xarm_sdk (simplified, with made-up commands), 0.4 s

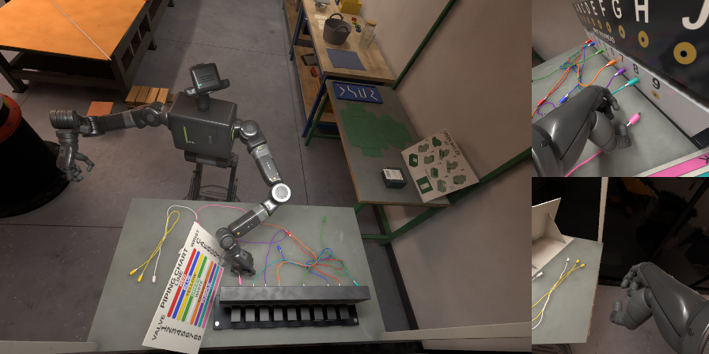R 371 -371 1164, 6 35 -93, 99 -17 0, 14, tips 18 26 106, 17 68 108, 6 44 74, -10 40 66, -22 40 59. L 576 311 885, 36 -2 -93, -6 -100 0, 17, tips 17 -24 106, 17 -70 108, 6 -43 74, -10 -40 66, -22 -39 60. Base. Camera 846 277 2057, -58 5 -81, -12 98 15
right.set_servo_cartesian([370.9, -370.7, 1163.6, 179.9, -21.0, 80.3])
right.set_gripper_position(128)
right.move_thumb(17.6, 26.2, 106.3)
right.move_index(17.5, 67.8, 107.5)
right.move_middle(6.3, 43.6, 74.1)
right.move_ring(-9.9, 40.1, 66.0)
right.move_little(-21.6, 39.6, 59.5)
left.set_servo_cartesian([576.5, 310.8, 885.3, -179.9, -20.9, -3.5])
left.set_gripper_position(153)
left.move_thumb(16.9, -24.3, 106.3)
left.move_index(17.3, -69.8, 107.6)
left.move_middle(5.7, -43.2, 74.0)
left.move_ring(-10.2, -40.0, 66.2)
left.move_little(-21.5, -38.6, 59.5)
base.move(0.0, 0.0, 0.0)

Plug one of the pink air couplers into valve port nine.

right.set_servo_cartesian([371.6, -371.0, 1163.2, 180.0, -21.0, 80.3])
right.set_gripper_position(130)
right.move_thumb(17.2, 26.4, 106.8)
right.move_index(17.2, 67.5, 107.7)
right.move_middle(6.3, 43.9, 74.1)
right.move_ring(-10.0, 40.0, 66.0)
right.move_little(-21.3, 40.0, 58.7)
left.set_servo_cartesian([598.2, 309.7, 852.9, -179.8, -20.9, -3.3])
left.set_gripper_position(155)
left.move_thumb(16.9, -24.5, 106.3)
left.move_index(17.3, -69.9, 107.6)
left.move_middle(5.7, -43.2, 74.1)
left.move_ring(-10.2, -39.9, 66.1)
left.move_little(-21.3, -38.6, 59.5)
base.move(0.1, -0.1, 0.0)
